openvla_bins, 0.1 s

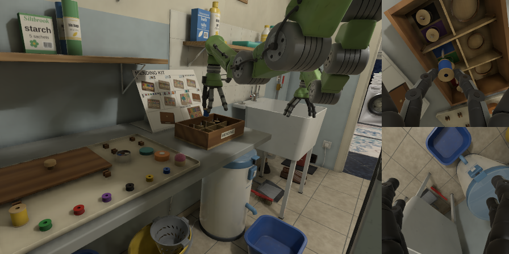R 603 -71 1195, -5 95 30, -100 -2 -9, 126, tips 18 -74 147, 18 74 147, -18 74 147, -18 -74 147. L 88 -90 964, -6 96 29, 35 29 -89, 126, tips 18 103 128, 18 -105 127, -18 -18 155, -18 21 155. Base. Camera 331, 5 -95 -31

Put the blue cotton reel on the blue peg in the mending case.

128 128 128 128 128 128 255 128 128 128 128 128 128 128 128 128 128 128 128 129 131 130 128 129 128 255 128 128 128 128 128 128 128 128 128 128 128 128 128 128 128
